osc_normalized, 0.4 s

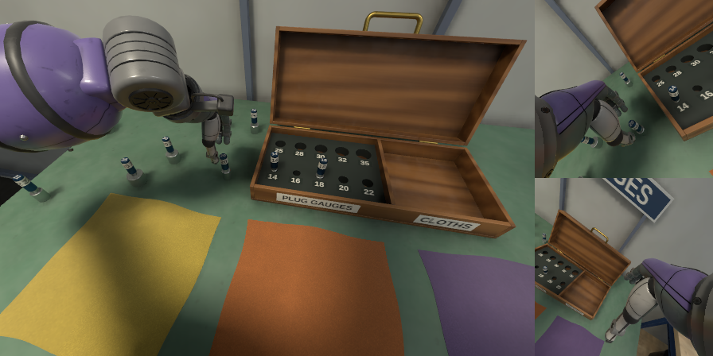R 390 -352 403, 0 0 -100, 100 0 0, 96, tips 15 -12 123, 21 106 124, 4 106 125, -13 107 122. L 504 159 92, 0 0 -100, -100 0 0, 43, tips 14 -18 124, 21 -76 125, 4 -75 126, -13 -76 122. Base. Head 9 49. Camera 185 12 383, 65 10 -75, 15 -99 0

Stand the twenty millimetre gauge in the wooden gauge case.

[0.000, 0.000, 0.000, 0.000, 0.000, 0.000, -1.00, 0.000, 0.000, 0.000, 0.000, 0.000, 0.000, 0.000, 0.000, 0.000, 0.000, 0.000, 0.000, -0.005, -0.014, -0.058, 0.000, 0.000, 0.000, 0.11, 0.000, 0.000, 0.000, 0.000, 0.000, 0.000, 0.000, 0.000, 0.000, 0.000, 0.000, 0.000, 0.000, 0.000, 0.000, 0.000, 0.000]
